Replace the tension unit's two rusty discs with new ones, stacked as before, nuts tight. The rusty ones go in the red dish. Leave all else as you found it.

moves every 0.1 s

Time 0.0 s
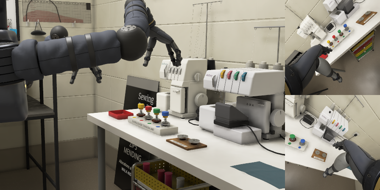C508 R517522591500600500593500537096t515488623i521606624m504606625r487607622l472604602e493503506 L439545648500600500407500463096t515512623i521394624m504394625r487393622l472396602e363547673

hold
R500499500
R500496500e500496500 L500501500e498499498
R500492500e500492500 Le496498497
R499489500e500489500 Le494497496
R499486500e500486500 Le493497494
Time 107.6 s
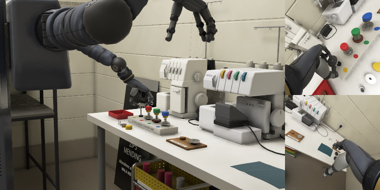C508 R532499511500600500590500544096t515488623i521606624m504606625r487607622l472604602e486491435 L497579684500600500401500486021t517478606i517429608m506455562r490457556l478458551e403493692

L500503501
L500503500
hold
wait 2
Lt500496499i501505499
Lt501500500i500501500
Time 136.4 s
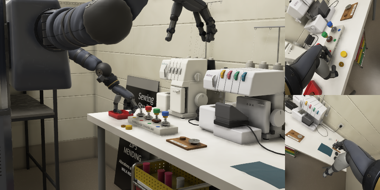C508 R532499511500600500590500544096t515488623i521606624m504606625r487607622l472604602e486491435 L480585664500600500402500519018t517476606i517430608m506456574r490459566l479461560e389500691

L497515496
L499510499
L500505500
L500502500500501500500
hold
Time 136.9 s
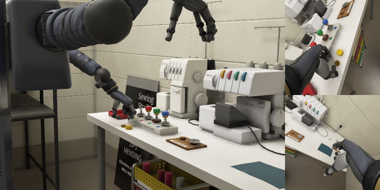C508 R532499511500600500590500544096t515488623i521606624m504606625r487607622l472604602e486491435 L478591662500600500402500521018t517476606i517430608m506456574r490459566l479461560e391501691

hold
hold
hold
L500503500
L500507500
L499513500
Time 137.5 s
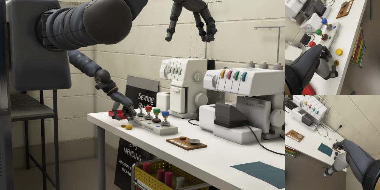C508 R532499511500600500590500544096t515488623i521606624m504606625r487607622l472604602e486491435 L479593662500600500402500522018t517476606i517430608m506456574r490459566l479461560e391502691

L499516501
L500515500
L500512500e507503500
L500507500
L500503500
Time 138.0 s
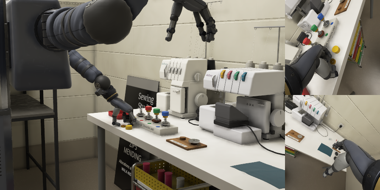C508 R532499511500600500590500544096t515488623i521606624m504606625r487607622l472604602e486491435 L478599662500600500402500522018t517476606i517430608m506456574r490459566l479461560e394504691

hold
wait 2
Lt501495500i501505500
hold
Li500505500
Lt500498500i500505500
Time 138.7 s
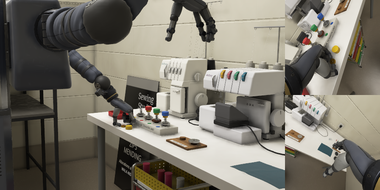C508 R532499511500600500590500544096t515488623i521606624m504606625r487607622l472604602e486491435 L478600662500600500402500522012t518472606i518434608m506456574r490459566l479461560e394505691

Li501505500
Lt500498500i501505500
Lt500499500i500501500
Lt500499499i500502499r500500499l500500499
L500501500t500497498i500503498m500500497r500500497l500500497
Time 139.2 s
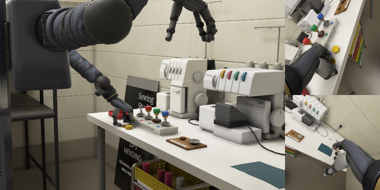C508 R532499511500600500590500544096t515488623i521606624m504606625r487607622l472604602e486491435 L478599662500600500402500522009t518471607i518438608m506456574r490459566l479461559e394505691

hold
L500500500t500496499i500505498m500500497r500500497l501500497
L500499500t500497499i501505498m500500497r500500497
Lm500500497l501499498
Lm500500497r500500497l500500498
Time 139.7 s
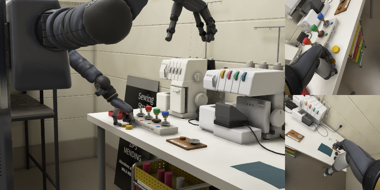C508 R532499511500600500590500544096t515488623i521606624m504606625r487607622l472604602e486491435 L478599662500600500402500522007t518469606i518438608m506456569r491460561l479461555e394505691

hold
Lm501500497r499499498l500499498
hold
L500498500
L500496500m500499499r500499499l500499499
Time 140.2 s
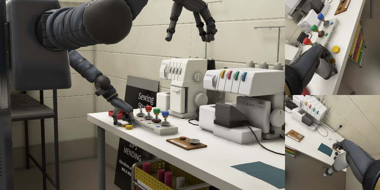C508 R532499511500600500590500544096t515488623i521606624m504606625r487607622l472604602e486491435 L478599663500600500402500522007t518469606i518438608m507456565r490459558l479459553e394504691

L500491500
L500485500
L500477500
L500470501
L503462503499498500500
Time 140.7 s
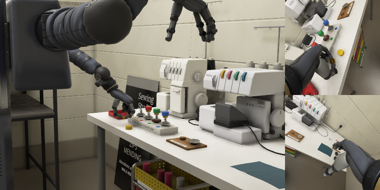C508 R532499511500600500590500544096t515488623i521606624m504606625r487607622l472604602e486491435 L478589663500600500402500522008t518469606i518438608m507455564r490458558l478459552e390500691

L507456507499496500500
L513459514500493500500
L520470523500489501500
L526482529500486501500
L528493531500485500500e521495503
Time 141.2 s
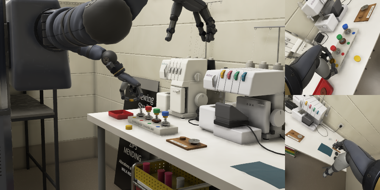C508 R532499511500600500590500544096t515488623i521606624m504606625r487607622l472604602e486491435 L487571672500600500400500506008t518469606i518438608m507455564r490458558l478459552e389496691

L526501528500486500500
L521505524500489500500
L515508517501492499500
L508511509501495499500
L503511504
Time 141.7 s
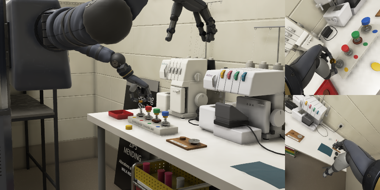C508 R532499511500600500590500544096t515488623i521606624m504606625r487607622l472604602e486491435 L497575683500600500401500487008t518469606i518438608m507455564r490458558l478459552e399496692

L501507502500499500500
L500504500
hold
hold
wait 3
L501500501
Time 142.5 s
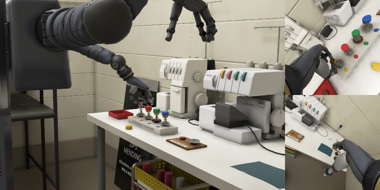C508 R532499511500600500590500543096t515488623i521606624m504606625r487607622l472604602e486491435 L497577684500600500401500486008t518469606i518438608m507455564r490458558l478459552e400497692

L502502501
L501503500
L500504500
L500504500
L500503500
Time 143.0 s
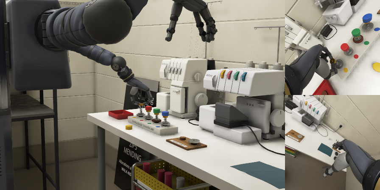C508 R532499511500600500590500544096t515488623i521606624m504606625r487607622l472604602e486491435 L497578684500600500401500486008t518469606i518438608m507455564r490458558l478459552e401497692

L499503500
hold
L500501500
hold
L500500500
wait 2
L500503500
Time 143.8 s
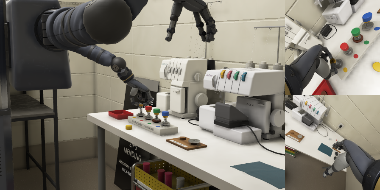C508 R532499511500600500590500544096t515488623i521606624m504606625r487607622l472604602e486491435 L497579684500600500401500486008t518469606i518438608m507455564r490458558l478459552e401498692

L500505500
L500507500
L500507500
L500506500
L500503500
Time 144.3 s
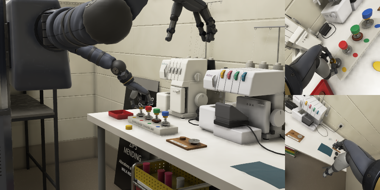C508 R532499511500600500590500544096t515488623i521606624m504606625r487607622l472604602e486491435 L497583684500600500401500486008t518469606i518438608m507455564r490458558l478459552e402499692

hold
hold
Lt500499500i501503499
Lt501500500i500501500
Lt500502500i500498500
Lt499503500i499497499
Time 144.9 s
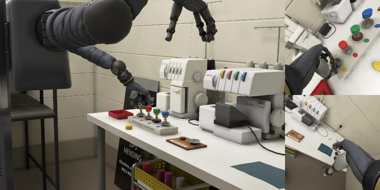C508 R532499511500600500590500544096t515488623i521606624m504606625r487607622l472604602e486491435 L497583684500600500401500486009t518470607i518438608m507455564r490458558l478459552e402499692

Lt499505501i499496500
Lt499506500i499494500m500501502r500500502l500501502
Lt499504499m500501505r500500503l500501504
Lm500500506r500501504
Lm500500506r500500504l500500503
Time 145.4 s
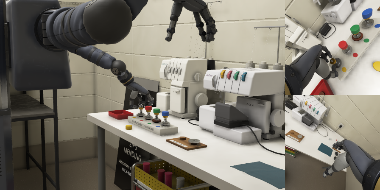C508 R532499511500600500590500544096t515488623i521606624m504606625r487607622l472604602e486491435 L497583684500600500401500486019t517477606i517430608m507456569r490458561l478460555e402499692

Lm499500505r500500502
L500499500r500500502l500500502
L500496500m500500502r500500502
L500490500
L500484500r500501502
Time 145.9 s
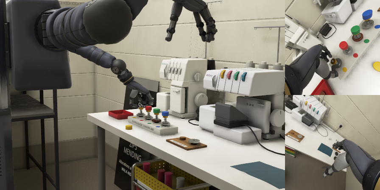C508 R532499511500600500590500544096t515488623i521606624m504606625r487607622l472604602e486491435 L497581684500600500401500486019t517477606i517430608m506456574r490459564l478460558e401498692

L500480499l501501501
L500479500e495490501
L500483500
L500488500
L500493500l500500501
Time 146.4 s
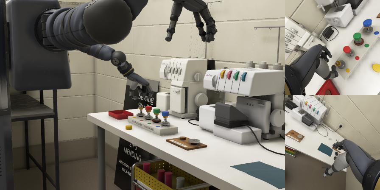C508 R532499511500600500590500544096t515488623i521606624m504606625r487607622l472604602e486491435 L497572684500600500401500486019t517477606i517430608m506456574r490460566l479461559e399495692

hold
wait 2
Lt500500502i500499502m500500501
Lt501505509i500492510m499499511
Lt501517516i501478516m498490532
Lt501529515i505470513m499461546
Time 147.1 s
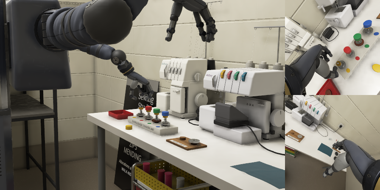C508 R532499511500600500590500544096t515488623i521606624m504606625r487607622l472604602e486491435 L497571684500600500401500486031t518483616i517419620m506455589r490460566l478461560e399495692

Lt499528507i505477505m501441536
Lt498517501i506491500m502454517
Lt498508499i503496499m502473502
hold
hold
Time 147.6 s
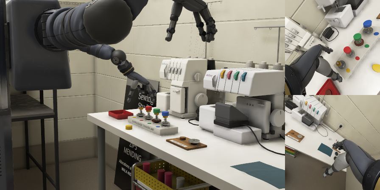C508 R532499511500600500590500544096t515488623i521606624m504606625r487607622l472604602e486491435 L497571684500600500401500486096t516512623i523397625m507396626r490460566l478461560e399495692

hold
L499498498500499500500t499492501i500510501m500509500
L497497495500498500500t500489501i500512501m500512500
L495499489500496500500t500486501i500513500m500512500
L493502482500494500500t500488500i500511500m500512500
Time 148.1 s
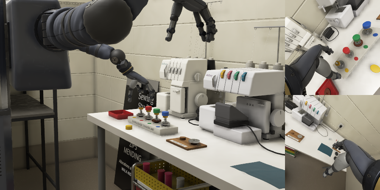C508 R532499511500600500590500544096t515488623i521606624m504606625r487607622l472604602e486491435 L496570682500600500401500484084t515503624i523405626m507404625r490460566l478461560e398495692

L490505475500492500500t500488500i500512500m500512500
L488507470500490500500t500487500i500512500m500512500
L485508465500487500500t500488500i500511500m500512500
L484510461500486500500t500494500i500502500m500503500l500500499
L485512462500486500500t501477495i499511498m499511497r500500498l500500498
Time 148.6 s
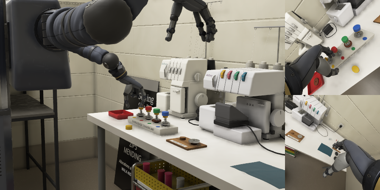C508 R532499511500600500590500544096t515488623i521606624m504606625r487607622l472604602e486491435 L489574665500600500407500463046t515483624i523423625m507422625r490460566l478461560e398499692

L486515467500488500500t500498500i500502500m500503500r500500501l501500500e520509498
L490518475500491500500t501485497i500510499m500510498r500500499l501500499e518511498
L493520483500494500500t499509502i501497501m500498502r500500501l500500501e515514497
L496518491499496501500m500497501e509512498
L498514497e507506498
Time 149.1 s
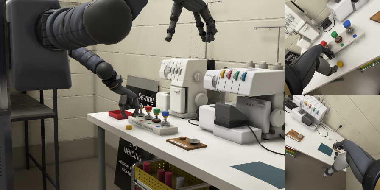C508 R532499511500600500590500543096t515488623i521606624m504606625r487607622l472604602e486491435 L484583653500600500414500450035t515477624i524427625m506427625r490460566l479461559e406505691

L500509499500500500500
L500505500
hold
hold
L500500500
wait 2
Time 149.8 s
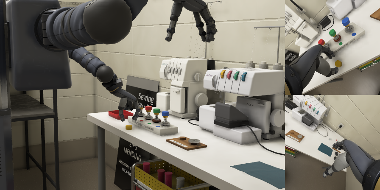C508 R532499511500600500590500544096t515488623i521606624m504606625r487607622l472604602e486491435 L484586652500600500414500449040t515481625i524426626m506425625r490460566l478461560e408506691

L499503500
L499507500
L500513500
L500516500
L500515499
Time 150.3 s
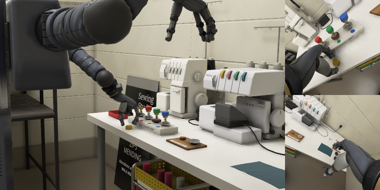C508 R532499511500600500590500543096t515488623i521606624m504606625r487607622l472604602e486491435 L484591652500600500414500450041t515481625i524426626m506425625r490460566l478461560e408509690

L500512500
L500508500
L500504500
hold
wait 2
Lt500493500i500506500m500505500
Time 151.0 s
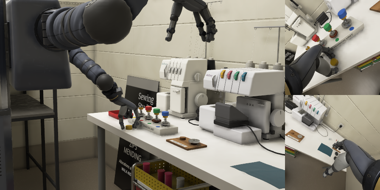C508 R532499511500600500590500544096t515488623i521606624m504606625r487607622l472604602e486491435 L484595652500600500414500450041t515481625i524426626m506425625r490460566l478461560e409511690

hold
Lt500494500i500506500m500505500
Lt500495500i500506500m500505500
Lt500495500i500506500m500505500
Lt500498500i500501500m500505500
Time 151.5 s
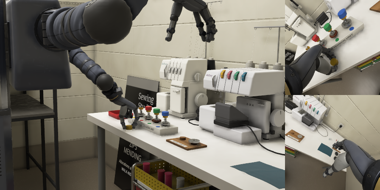C508 R532499511500600500590500544096t515488623i521606624m504606625r487607622l472604602e486491435 L484595652500600500414500450026t515473625i524434626m506432625r490460566l478461560e409511690

Li500502499m500501499
Lt501492498i499505499m500503499r500500499l501500499
Lt502485496i499508498m500505498r500500497l501500497
Lt502481494i498510497m500508497
Lr500500497l501500497
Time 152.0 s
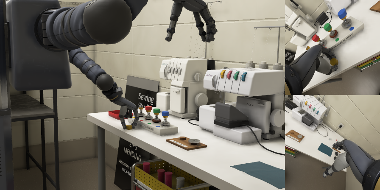C508 R532499511500600500590500544096t515488623i521606624m504606625r487607622l472604602e486491435 L484595652500600500414500449022t515471624i524435626m507434625r490460563l479461557e409511690

Li498510497m499509497r500500497l500500498
Lr500500497l500500498
Lr500500497l500500498
hold
L500498500m500508497r500499497l500499498
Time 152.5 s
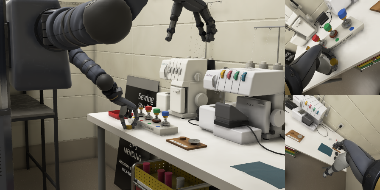C508 R532499511500600500590500544096t515488623i521606624m504606625r487607622l472604602e486491435 L484595652500600500414500449022t515471624i523435625m506435625r490460559l479460554e409511689

L500494500
L500487500
L499479500r499499499l500499498
L500471500500499500500e496485503
L501463501500498500500e496481503
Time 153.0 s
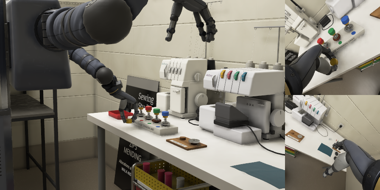C508 R532499511500600500590500544096t515488623i521606624m504606625r487607622l472604602e486491435 L484588652500600500414500449022t515471624i523435625m506435625r490459557l478459552e407507690

L502459504500496500500t501483495r500499499e494481503
L502458508500491500500e495484502
L504465510500486500500e502488501
L506478513500483500500e508492500
L507489514500482501500e513495499
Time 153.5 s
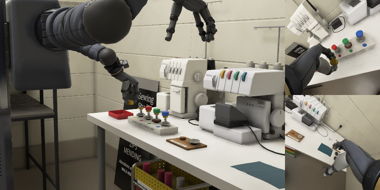C508 R532499511500600500590500544096t515488623i521606624m504606625r487607622l472604602e486491435 L486567657501600500426501433022t514471624i523435625m506435625r490458556l478459551e407499691

L506497514500482501500
L506499515500481500500
L506500515500481500500
L506500514500482500500
L506500514500482500500
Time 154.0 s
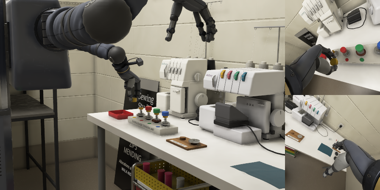C508 R532499511500600500590500543096t515488623i521606624m504606625r487607622l472604602e486491435 L489566665500600499453500412022t514471624i523435625m506435625r490458556l478459551e414500690

L506501515501481500500
L506500514501481500500e516500496
L506500514500482500500e515498496
L506499514500482500500
L506500514500482500500
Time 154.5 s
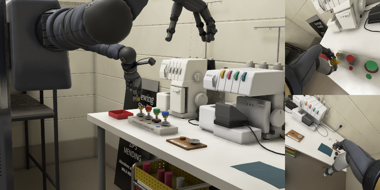C508 R532499511500600500590500544096t515488623i521606624m504606625r487607622l472604602e486491435 L492566672500600500486500401022t514471624i523435625m506435625r490458556l478459551e421500688

L506500515500481500500
L506500515500481500500
L506500514500482500500
L505502513500483500500
L505505513501484500500
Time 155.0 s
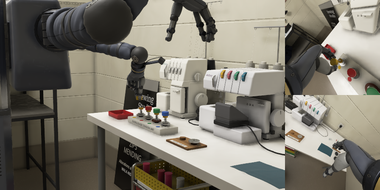C508 R532499511500600500590500544096t515488623i521606624m504606625r487607622l472604602e486491435 L495566679500600500517500401022t514471624i523435625m506435625r490458556l478459551e428502686

L504509510501488500500
L502511506500493500500
L501510502500497500500
L500507501
hold
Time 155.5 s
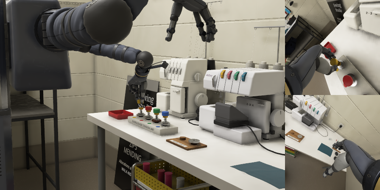C508 R532499511500600500590500544096t515488623i521606624m504606625r487607622l472604602e486491435 L497572683500600500532500405022t514471624i523435625m506435625r490458556l478459551e431505684

L500501500500500500500
L500500500
hold
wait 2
L501501499t500483495i499510497r500499500
L503502499
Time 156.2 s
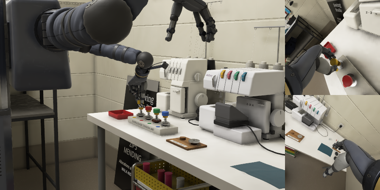C508 R532499511500600500590500544096t515488623i521606624m504606625r487607622l472604602e486491435 L497572683500600500532500405021t514471624i524436625m506434625r490457556l478459551e431505684

L503503499
L501504499
L500505500e502499499
L500505500
L500504500
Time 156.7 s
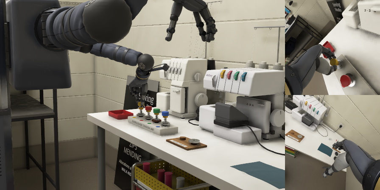C508 R532499511500600500590500544096t515488623i521606624m504606625r487607622l472604602e486491435 L498574683500600500532500405021t513471624i524436625m506434625r490457556l478459551e432506684

L499503500
L500502500t503483495m500509496
hold
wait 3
Lt504481494m500510496
L500500500500502500500t504480494i498510497
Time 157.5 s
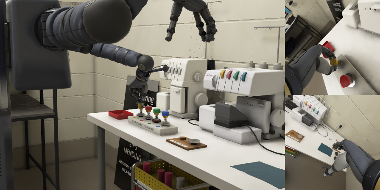C508 R532499511500600500590500544096t515488623i521606624m504606625r487607622l472604602e486491435 L498575683500600500532500405021t513471624i524436625m506434625r490457556l478459551e432506684

L500501500500513500500i498511497
L500500500499528500500
L500500500499542500500e470490513
L501501500500551500500
L500501500500555500500
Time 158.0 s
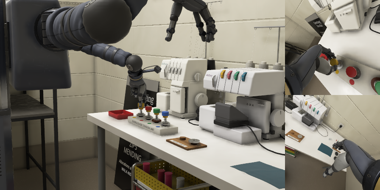C508 R532499511500600500590500544096t515488623i521606624m504606625r487607622l472604602e486491435 L497575683500600500485500401021t514471624i524436625m507435624r490457556l478459551e420503689

L500500500499556500500e453489511
L501501500499555500500t503481494i499509497m499509497
L501501499499553499500e470488504
L500501499500544499500t502482495i499508498m500507498
L501501500500534499500
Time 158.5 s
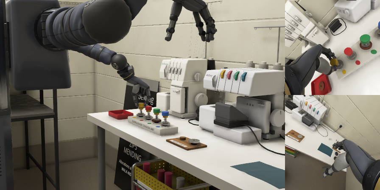C508 R532499511500600500590500544096t515488623i521606624m504606625r487607622l472604602e486491435 L497575683500600500406500465021t515472624i524437625m506435625r490457556l478459551e401497692

L501501500500529500500
L501501500499528500500
L501501500499528500500t502483496
L501501500500527500500t502484496i498507498m500506498e506498500
L501501500501527500500t502484496
